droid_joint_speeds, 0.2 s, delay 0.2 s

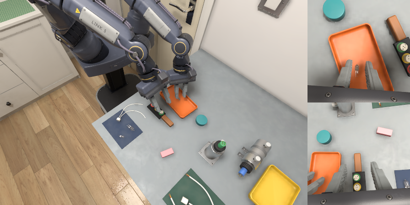R joints -15 35 5 95 -49 33 46, 586 -81 968, 51 8 -86, 9 -100 -4, 44. L joints 122 -69 110 94 70 47 123, 562 46 891, 34 -16 -93, -42 -91 0, 24. Torso joints 491. Camera 800 -296 1476, -41 32 -85, 60 80 1

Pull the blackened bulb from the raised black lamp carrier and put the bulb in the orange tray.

[0.00, 0.00, 0.00, 0.00, 0.00, 0.00, 0.00, 0.60, -0.23, 0.20, -0.28, 0.05, -0.24, 0.23, 0.14, 0.78, 0.000]
